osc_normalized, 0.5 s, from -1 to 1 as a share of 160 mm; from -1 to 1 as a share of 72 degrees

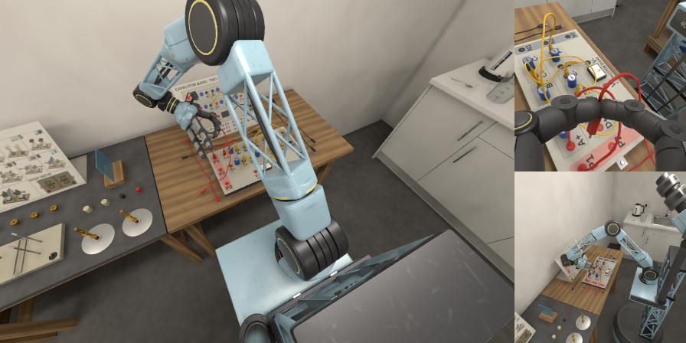R 594 70 228, -51 -67 -53, -83 56 9, 0, tips 0 -11 159, 30 123 159, 0 8 161, -30 126 155. Base. Camera 4 173 789, 51 -24 -83, -43 -90 0

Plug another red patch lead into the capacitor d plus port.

[-0.063, -0.138, -0.644, -0.094, 0.072, 0.071, 1.00, 0.000, 0.000, 0.000, 0.000, 0.000, 0.000, 0.000, 0.000, 0.000, 0.000, 0.000, 0.000, 0.000, 0.000, 0.000]
